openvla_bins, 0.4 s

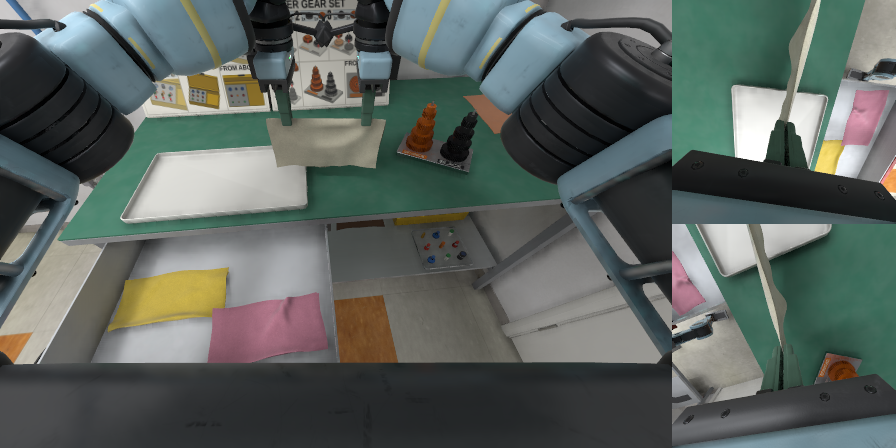R 63 -219 464, 1 59 81, 0 -81 59, 2. L -102 -220 464, 0 58 81, 0 81 -58, 2. Base. Head 0 54. Camera 1238, 0 -58 -81

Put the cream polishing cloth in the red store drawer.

128 128 128 128 128 128 13 128 128 128 128 128 128 12 122 170 134 128 128
